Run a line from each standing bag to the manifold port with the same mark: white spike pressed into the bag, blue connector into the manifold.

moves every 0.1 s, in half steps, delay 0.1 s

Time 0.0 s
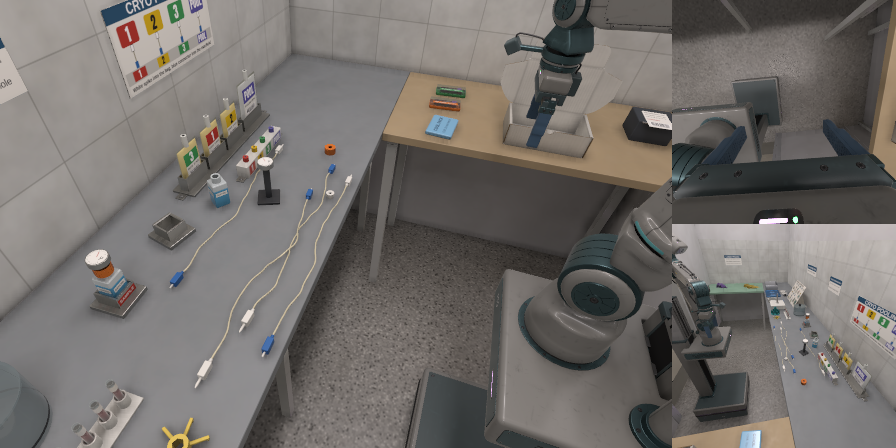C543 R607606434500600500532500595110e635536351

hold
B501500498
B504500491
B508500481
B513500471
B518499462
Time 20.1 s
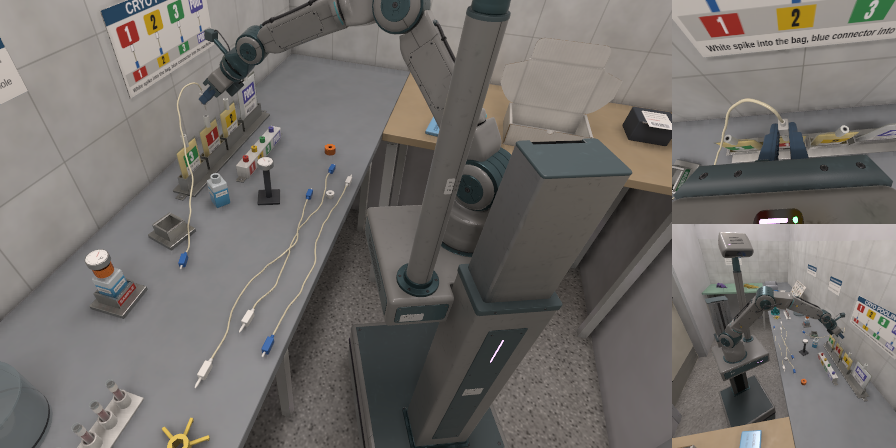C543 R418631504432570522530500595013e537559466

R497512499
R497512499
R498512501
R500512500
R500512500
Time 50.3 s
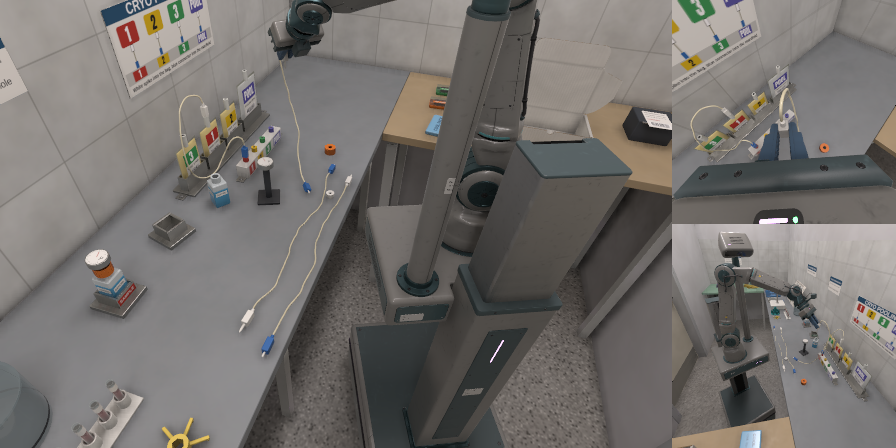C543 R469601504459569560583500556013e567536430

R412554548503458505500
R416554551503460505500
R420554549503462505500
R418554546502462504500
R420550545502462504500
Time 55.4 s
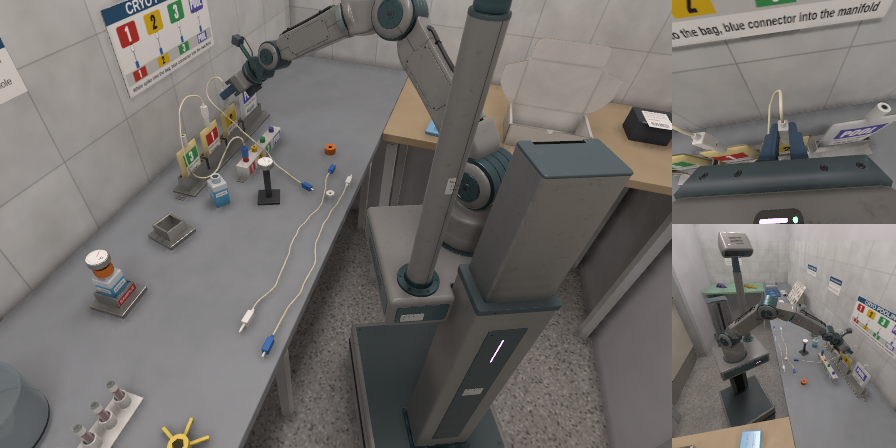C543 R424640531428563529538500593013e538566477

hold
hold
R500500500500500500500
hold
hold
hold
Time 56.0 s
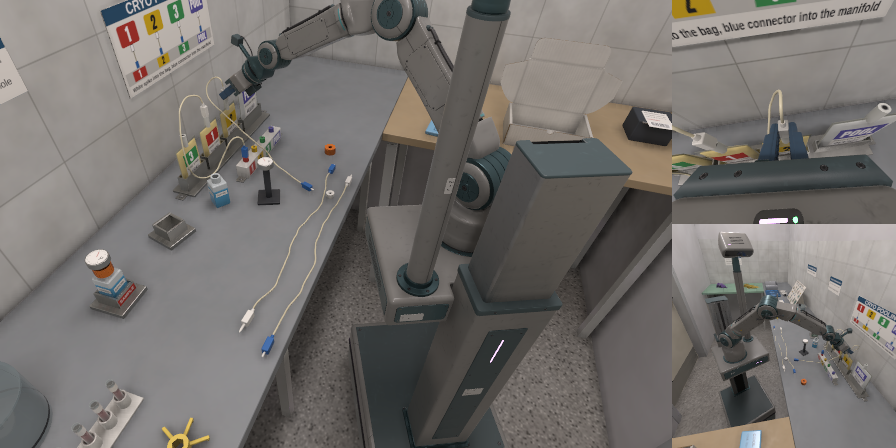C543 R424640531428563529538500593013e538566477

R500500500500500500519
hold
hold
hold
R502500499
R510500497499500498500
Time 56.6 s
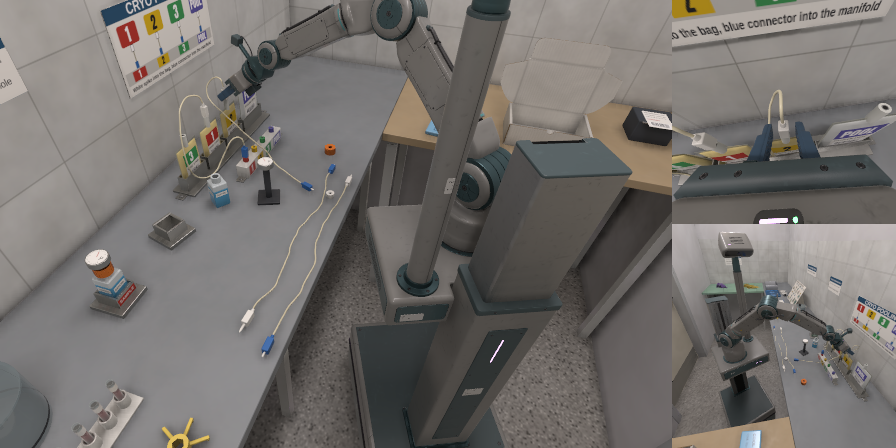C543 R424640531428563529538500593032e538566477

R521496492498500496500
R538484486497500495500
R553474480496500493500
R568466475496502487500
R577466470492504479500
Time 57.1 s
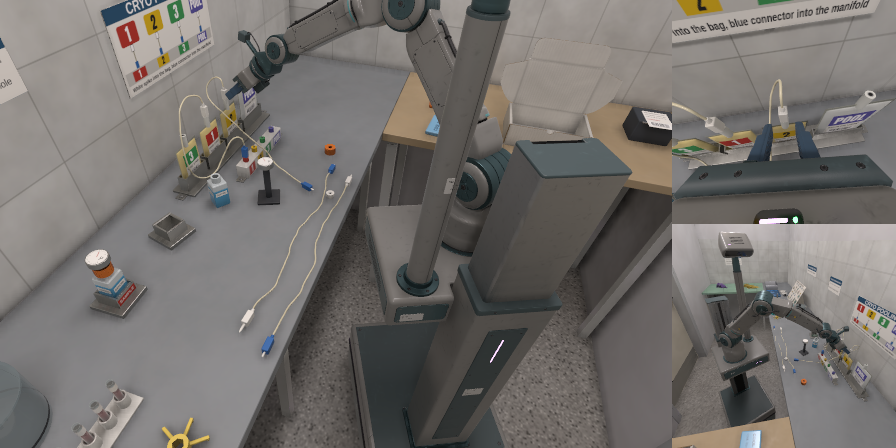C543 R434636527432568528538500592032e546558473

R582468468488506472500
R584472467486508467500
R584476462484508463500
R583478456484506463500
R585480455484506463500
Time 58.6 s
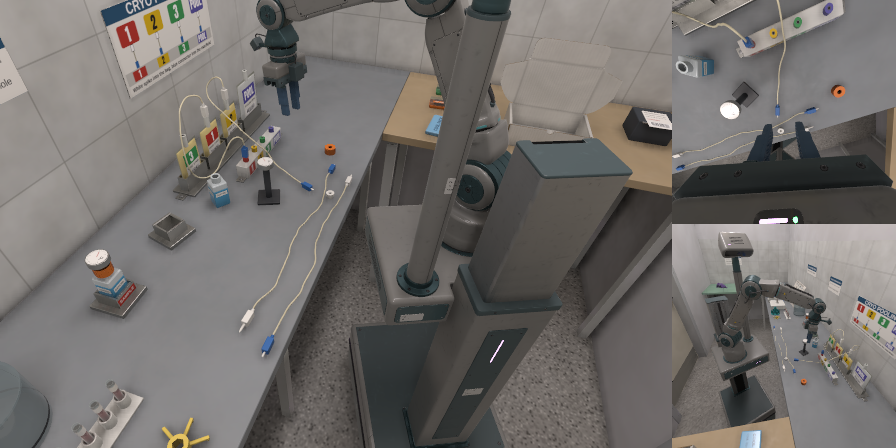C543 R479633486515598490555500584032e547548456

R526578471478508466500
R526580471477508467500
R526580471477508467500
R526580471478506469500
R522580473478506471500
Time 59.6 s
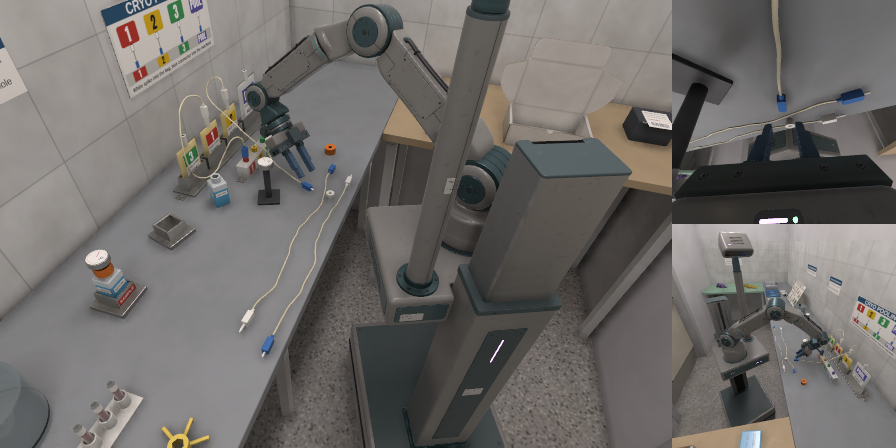C543 R488671474551575459563500578032e525574472

R500518500
hold
hold
hold
R500502500501500502492
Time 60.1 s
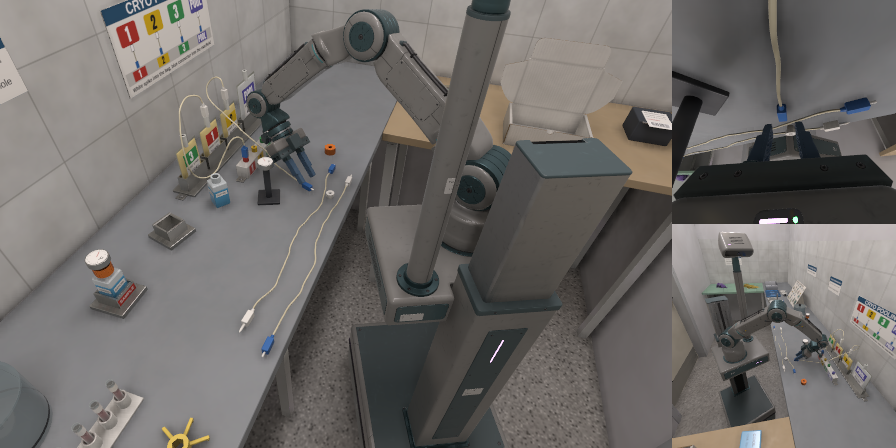C543 R488673474551575458563500577032e525575473

R499506498
R499510498501500502500
R499512498501500502500
R499512498
R500512500501500502500
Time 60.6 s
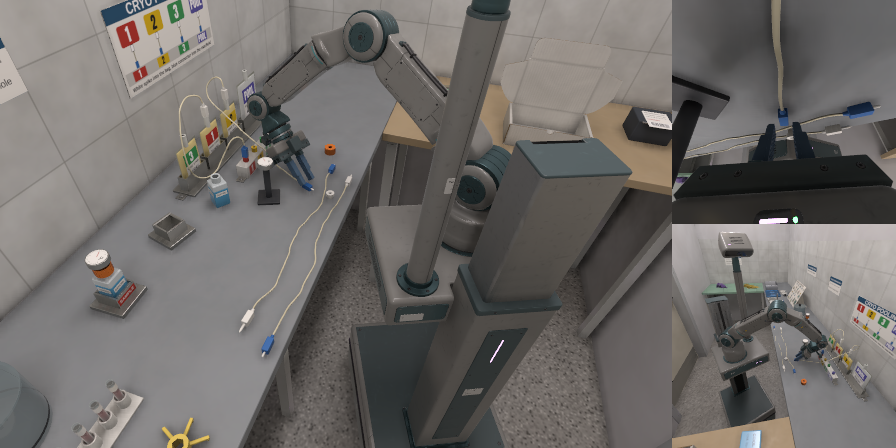C543 R488676474550576459563500577024e524576473

R500512500
R500512500
R500512500
R500512500
R500512500
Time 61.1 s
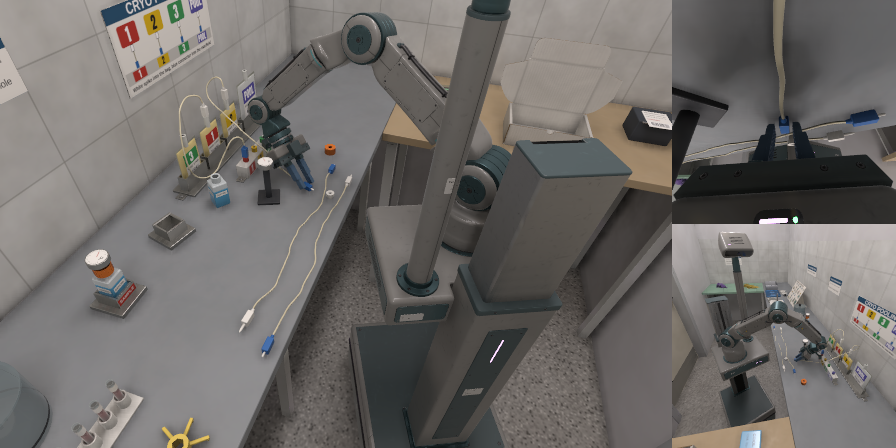C543 R488679474550577459563500577024e523577474

R500512500
R500512500
R500500500
hold
hold
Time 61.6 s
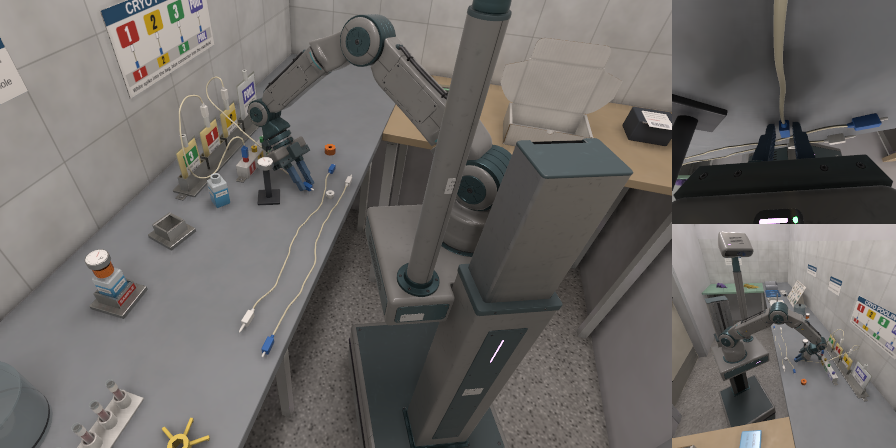C543 R488680474550577459563500577024e523578474

hold
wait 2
R502500499500500500476
hold
R500500500
hold
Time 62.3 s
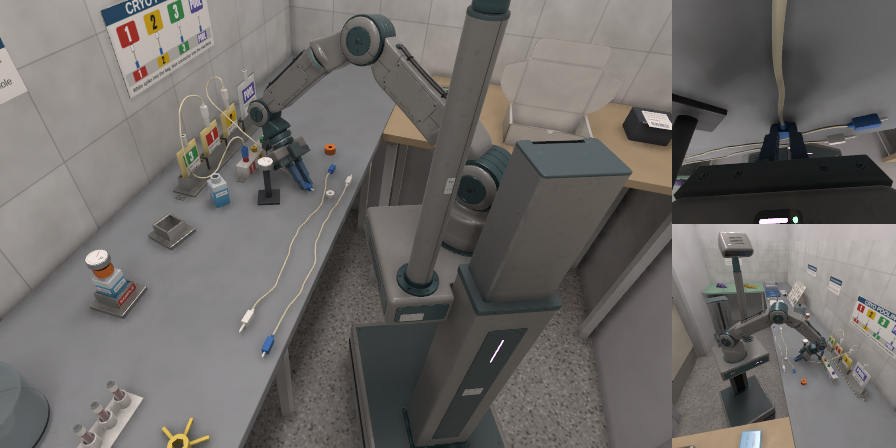C543 R488680474550577459563500577013e523578474

hold
hold
R500490500
R502480499501500502500
R505468502504498504500
R511460504506498508500
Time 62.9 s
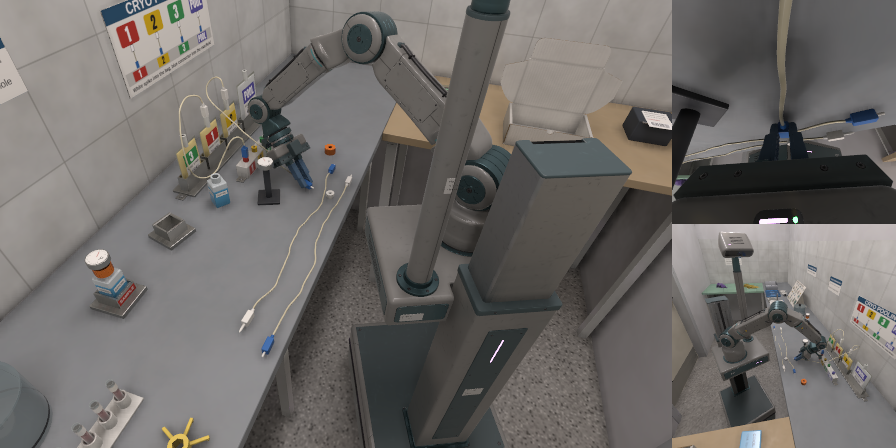C543 R488677474549578461563500578013e525575473

R518460504511496513500
R526466507514494520500
R530476510518492527500
R527482513522490529500
R514486515522490529500
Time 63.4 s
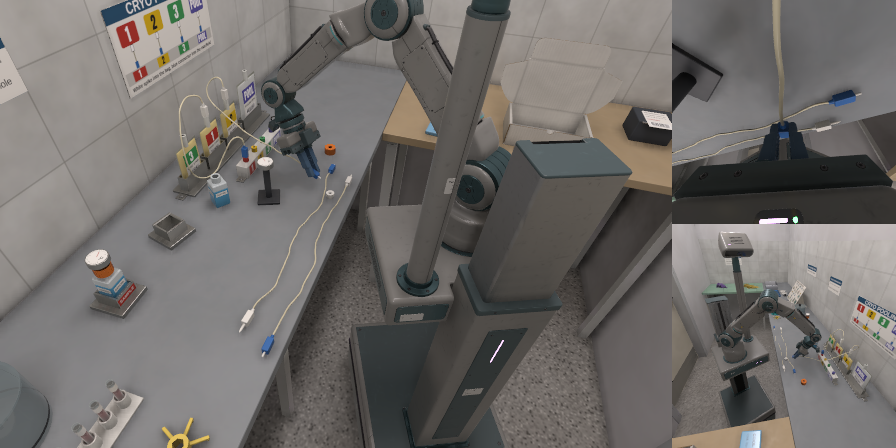C543 R494669476535590475558500581013e537559465

R500486518520490530500
R482488522518492531500
R468488525519492533500
R458490523519490533500
R456490524519490533500
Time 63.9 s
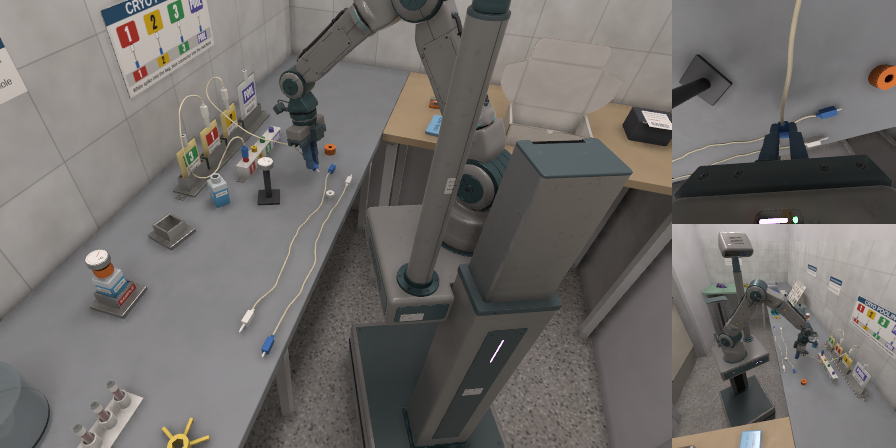C543 R489666482510599494551501586013e546550459

R454488525519492533500
R453488526519492533500
R453486526517490534500
R454486525515490535500
R454484525515492535500
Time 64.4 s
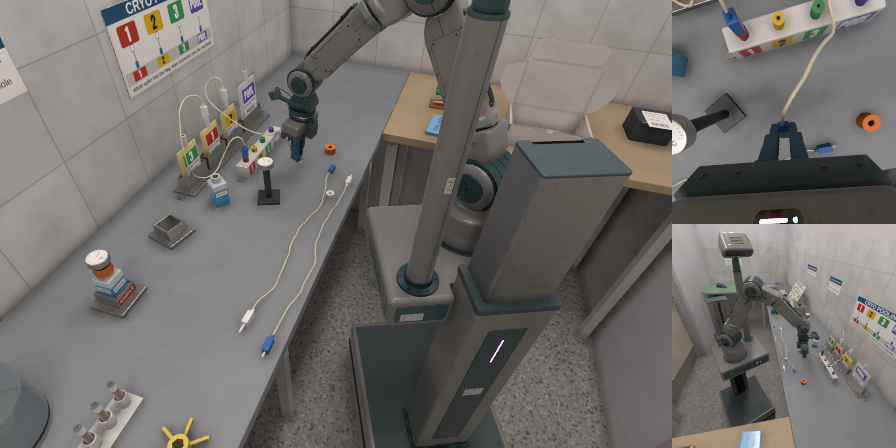C543 R477662489480598510544500590013e551547456

R454484523515492535500
R454484523515490535500
R456484524513490536500
R458480523513490534500
R460478527513492534500
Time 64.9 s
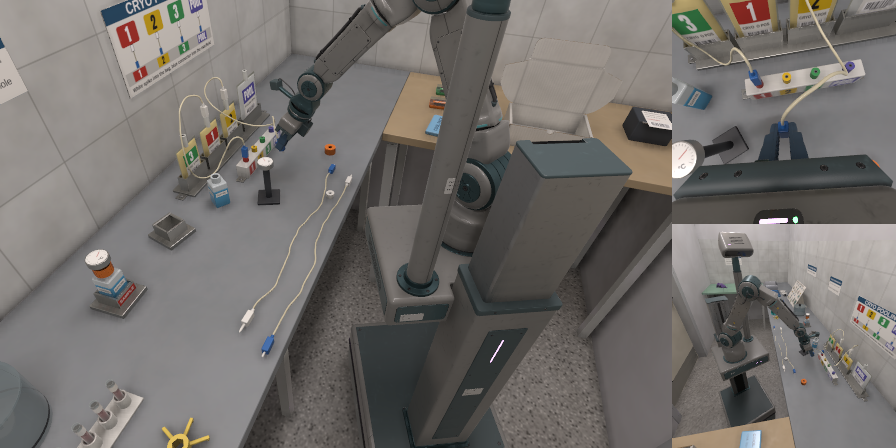C543 R466658496451585519537500593013e554546458

R462476526513492534500
R462476526511492535500
R457480526508492529500
R453490526507494523500
R448500522504496516500
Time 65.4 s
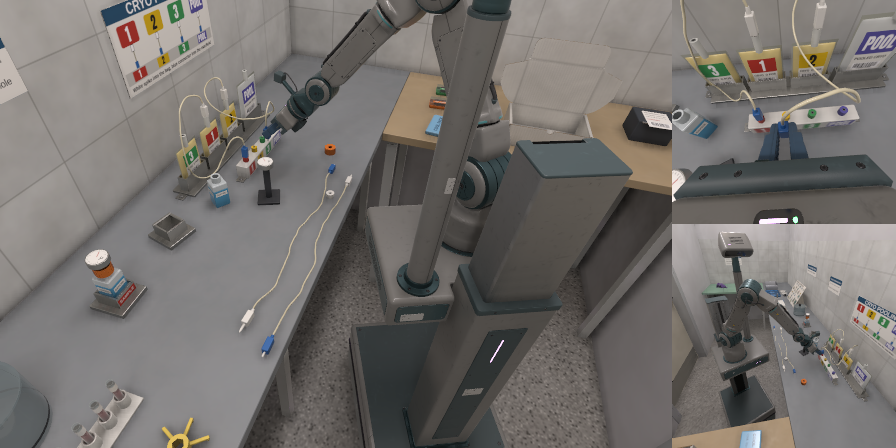C543 R455653503429567523531500595013e555550468

R450510516
R462514513502498504500
R473516509
R488514504
R496510502
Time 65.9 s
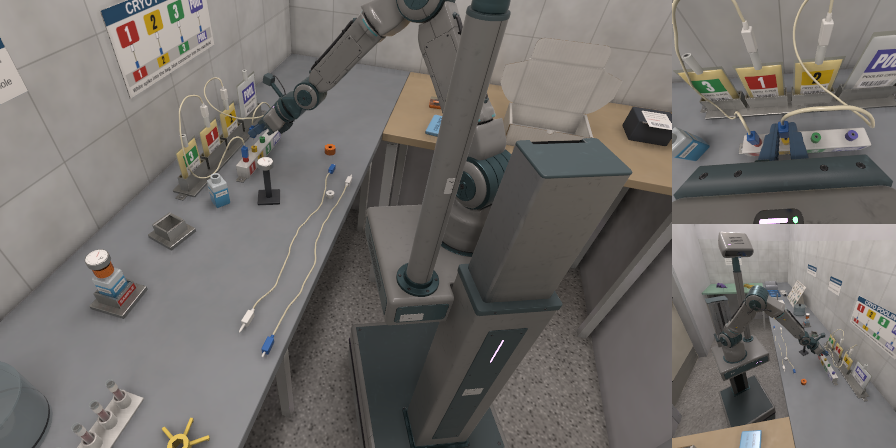C543 R446656506426564523529500596013e549556472

R500508500
hold
hold
R502500499
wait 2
R500500500
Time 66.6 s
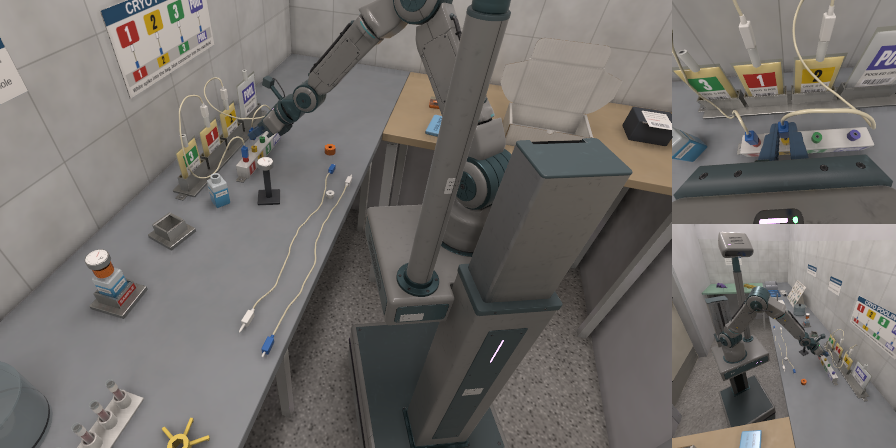C543 R446658506427564523529500596013e548556472

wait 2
R500502500
R500506500
R500510500
R503512501
R503512501
R500512500
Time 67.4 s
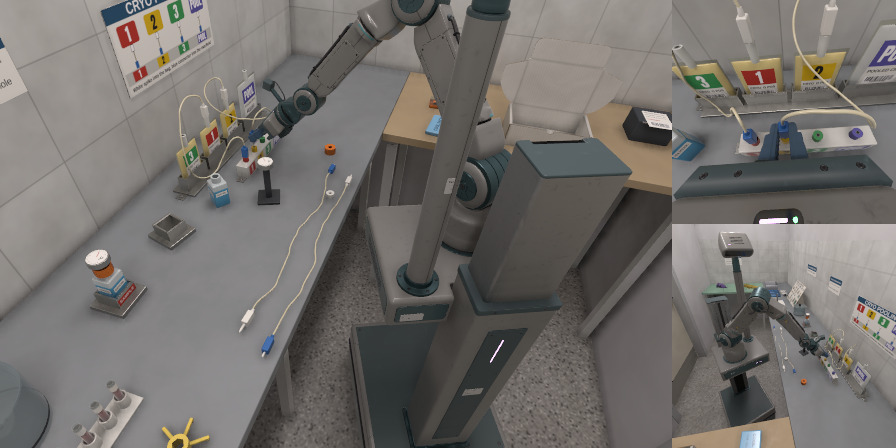C543 R447660506427564523529500596013e547557473

R500512500
R500510500
R500510500
R500512500
R500516500
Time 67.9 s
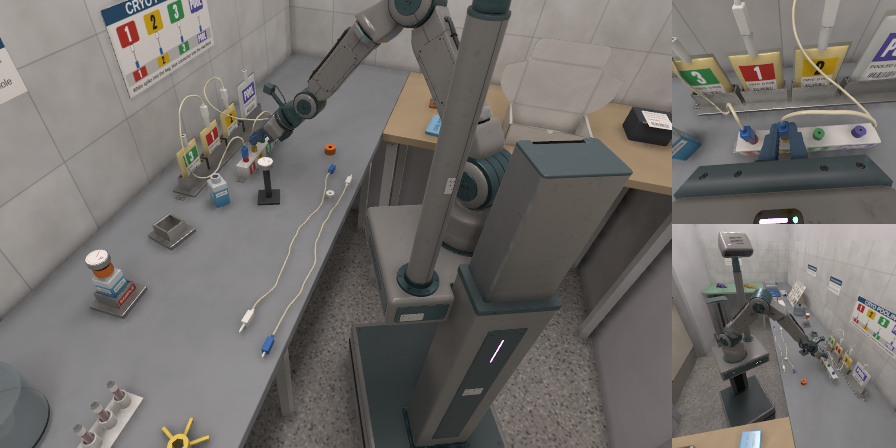C543 R446663506426564523529499596013e546559474

R500516500
R500518500
R500522500
R500526500
R500526500
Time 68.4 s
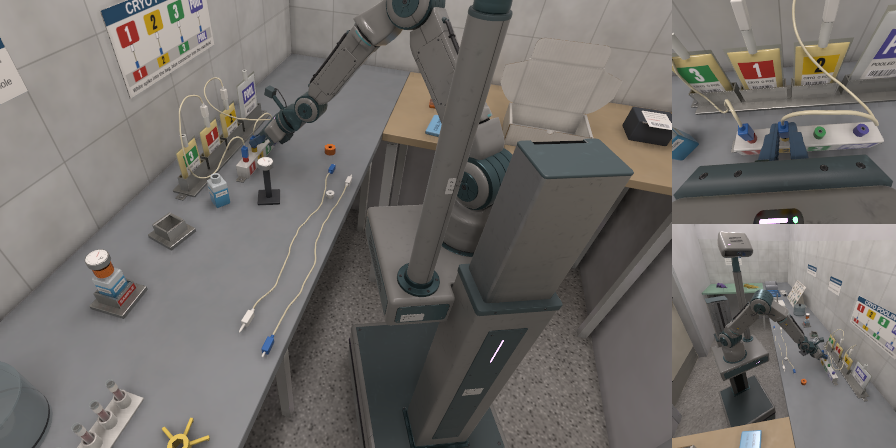C543 R446664506426563523529499596013e545560475

R500526500
R500532500
R500536500
R498504501498500496500
hold
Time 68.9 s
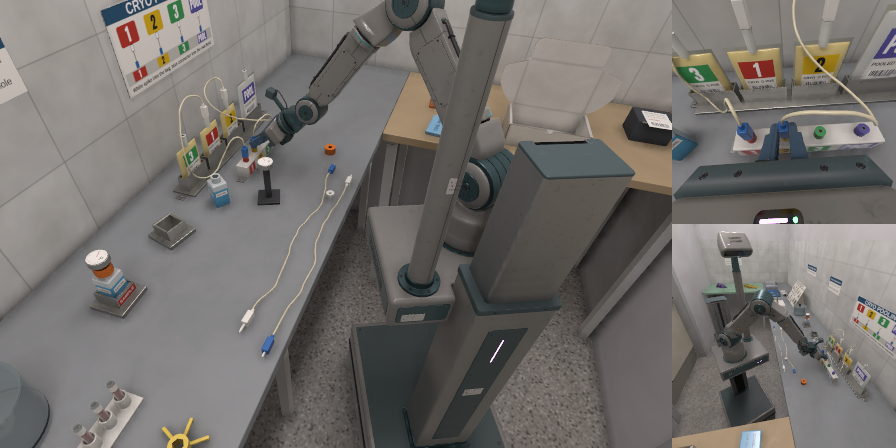C543 R446664506425562523529499596013e545560475

hold
hold
hold
hold
R500502500499502498500
R500498500
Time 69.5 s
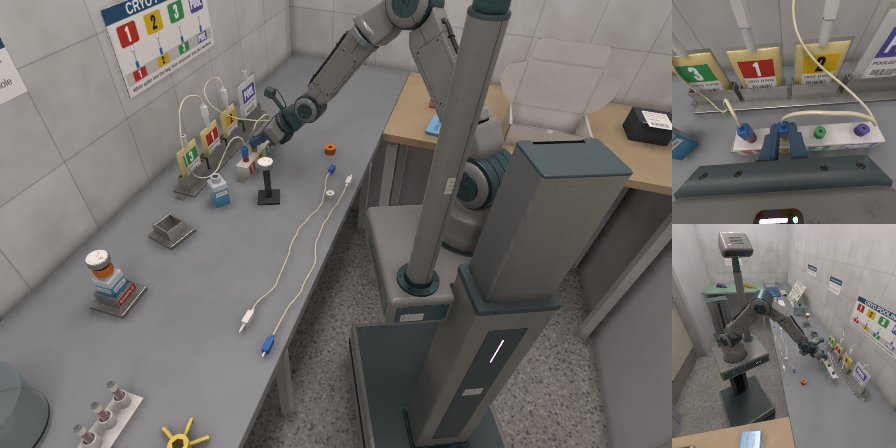C543 R446664506426563523529499596013e545560474

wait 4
R500496500
hold
hold
R500496500500500500519
hold
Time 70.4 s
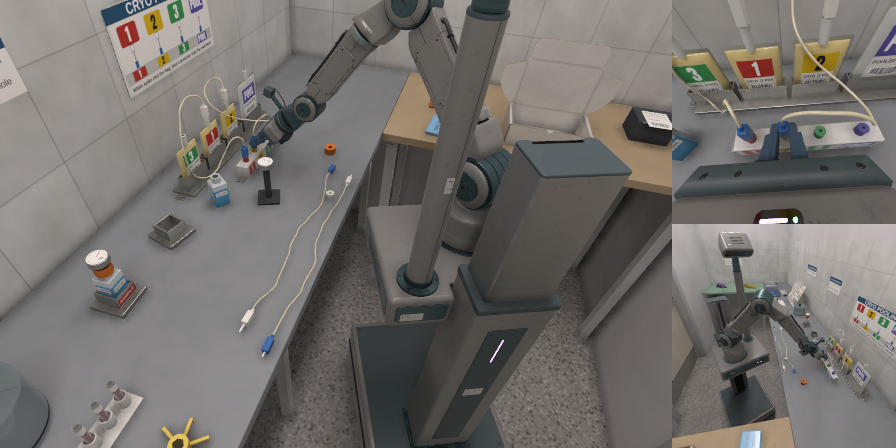C543 R446664506427564523530499595018e545559474

hold
hold
R506500499
R514494497
R528484493
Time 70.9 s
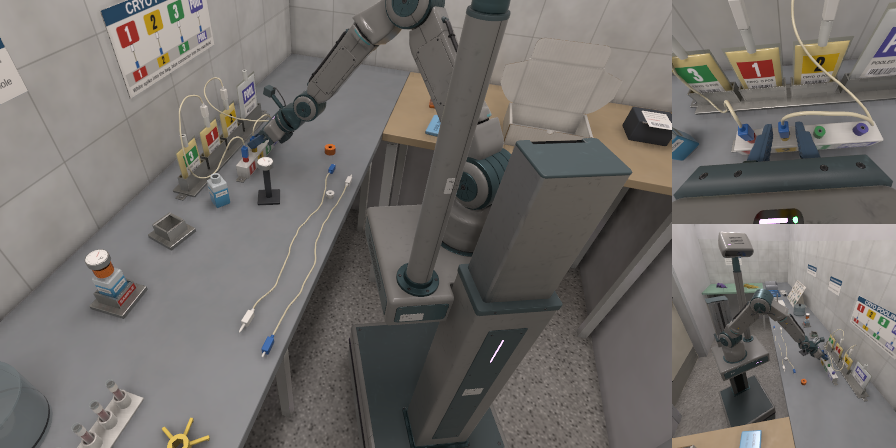C543 R447663506427564523530499595032e546558473

R543474487499502498500
R557462485497506495500
R566452485496512488500
R568446484494518483500
R566446480491522478500
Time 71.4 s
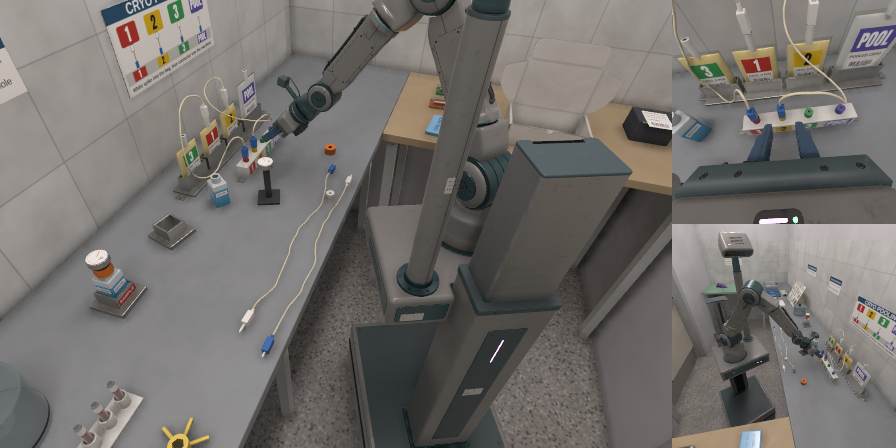C543 R462653502433570527537500593032e556547462

R564456472490526476500
R557468458487526475500
R551482441486528476500e507474407
R547498429486528476500
R544508422486528476500
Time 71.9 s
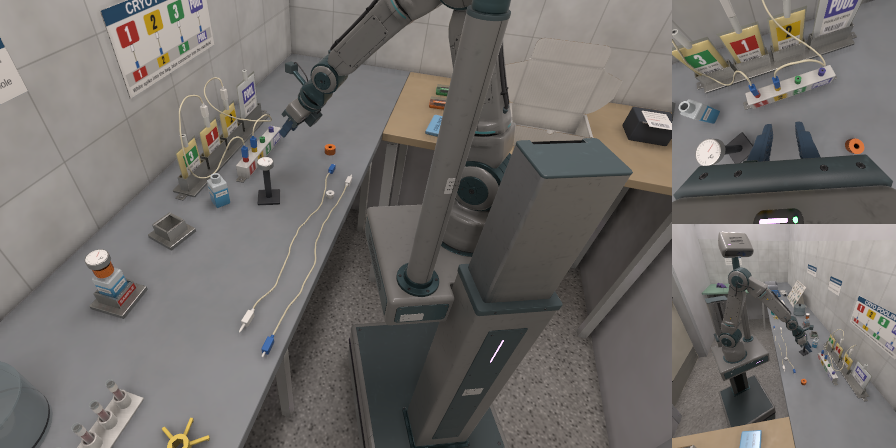C543 R476646489456584530557500582032e560538438

R540514415484528477500
R540514415482528478500
R541514412480528479500
R536514410480528479500
R524516410479528481500
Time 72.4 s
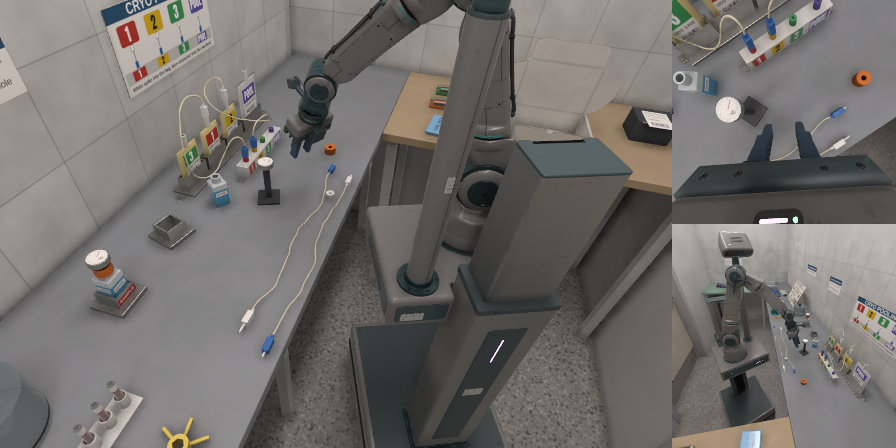C543 R485649467479595524576500565032e562537429

R511516410478526482500
R497514410478526482500
R483514408477526485500
R476514407477528485500
R474514408476528488500
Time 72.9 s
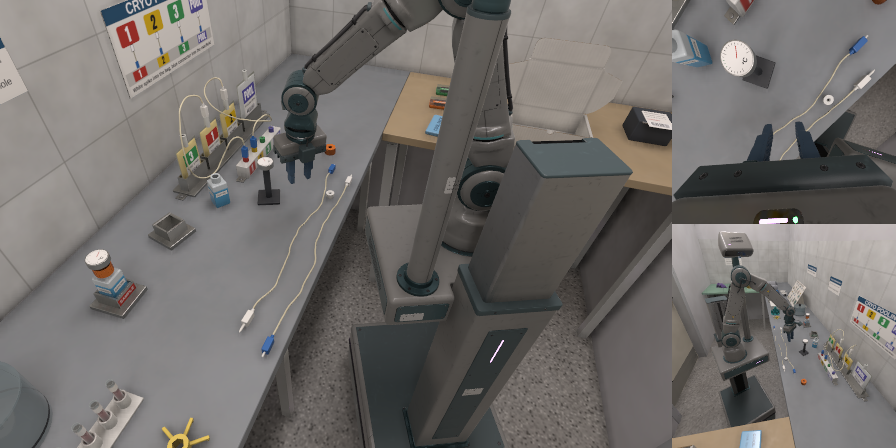C543 R483653443497600507589500545032e554539427

R472514409474526488500
R471514407473526491500
R469512408473526491500
R469510408474526493500
R469510408472526494500
